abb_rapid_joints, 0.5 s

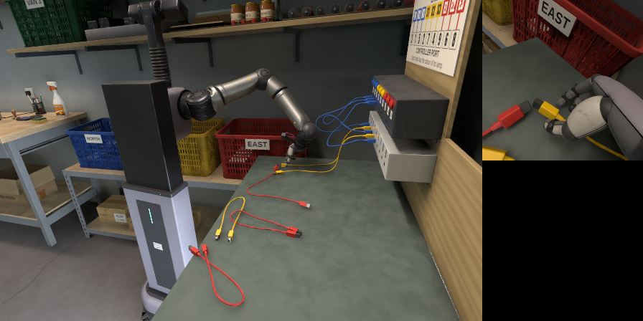R joints 112 35 -59 94 76 -83 -129, 252 -447 19, -25 34 -91, 93 34 -13, 16, tips 12 20 104, 13 59 106, 5 37 62, -8 34 55. Torso joints 739. Base. Camera -842 -785 521, 82 42 -39, 43 -90 -7
MoveAbsJ [112.2,34.5,-58.6,93.9,76.1,-82.9,-128.7], vmax, fine, tool0;
g_MoveTo 15.7;
Set_thumb [12.2,19.7,104.2];
Set_index [12.9,59.1,105.7];
Set_middle [5.2,36.8,62.1];
Set_ring [-8.3,33.7,55.3];
Set_torso [739.2];
Set_base [0.0,0.0,0.0];

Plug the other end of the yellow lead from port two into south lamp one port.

MoveAbsJ [111.4,35.3,-57.3,93.5,76.3,-82.1,-129.1], vmax, fine, tool0;
g_MoveTo 8.9;
Set_thumb [12.2,27.2,104.2];
Set_index [12.5,51.0,105.5];
Set_middle [5.1,36.0,61.8];
Set_ring [-8.3,33.5,54.6];
Set_base [0.0,-0.1,0.0];
